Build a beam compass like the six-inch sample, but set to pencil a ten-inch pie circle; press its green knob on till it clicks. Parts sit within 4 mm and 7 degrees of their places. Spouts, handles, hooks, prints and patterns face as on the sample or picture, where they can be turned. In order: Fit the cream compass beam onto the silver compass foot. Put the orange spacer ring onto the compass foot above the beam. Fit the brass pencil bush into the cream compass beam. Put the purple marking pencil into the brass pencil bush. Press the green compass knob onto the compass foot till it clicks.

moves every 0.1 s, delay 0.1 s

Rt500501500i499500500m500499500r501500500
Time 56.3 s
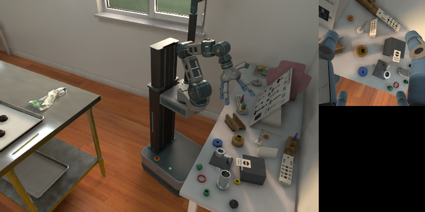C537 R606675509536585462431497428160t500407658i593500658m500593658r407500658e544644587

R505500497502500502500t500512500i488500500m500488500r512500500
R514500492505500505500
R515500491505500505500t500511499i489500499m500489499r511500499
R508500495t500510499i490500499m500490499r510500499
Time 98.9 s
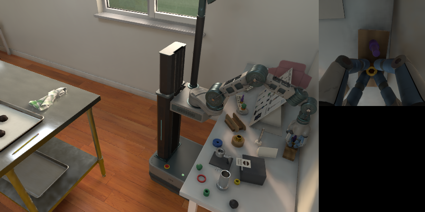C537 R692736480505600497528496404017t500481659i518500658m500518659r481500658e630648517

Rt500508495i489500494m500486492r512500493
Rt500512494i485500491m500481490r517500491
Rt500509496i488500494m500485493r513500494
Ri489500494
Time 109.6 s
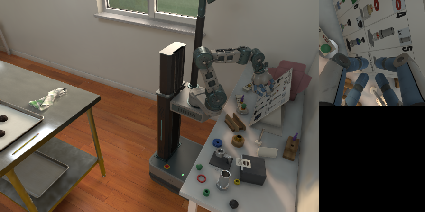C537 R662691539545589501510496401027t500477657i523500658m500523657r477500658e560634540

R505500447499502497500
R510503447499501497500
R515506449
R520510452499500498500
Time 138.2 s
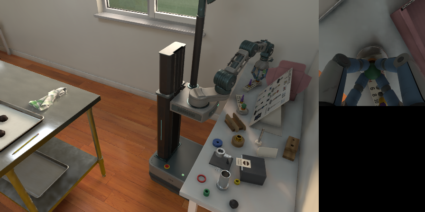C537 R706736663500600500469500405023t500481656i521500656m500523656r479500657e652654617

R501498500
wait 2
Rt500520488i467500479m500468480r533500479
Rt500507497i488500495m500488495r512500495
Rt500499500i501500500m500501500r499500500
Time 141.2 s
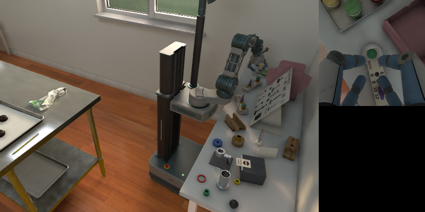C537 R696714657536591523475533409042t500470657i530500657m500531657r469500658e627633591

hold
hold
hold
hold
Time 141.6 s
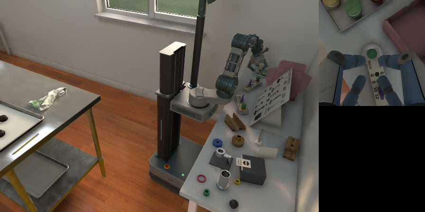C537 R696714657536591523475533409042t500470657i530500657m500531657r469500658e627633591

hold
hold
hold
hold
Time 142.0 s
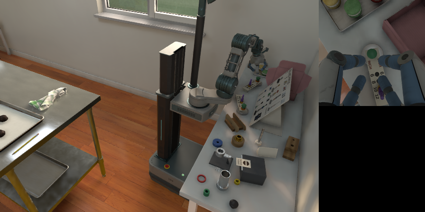C537 R696714657536591523475533409042t500470657i530500657m500531657r469500658e627633591

done
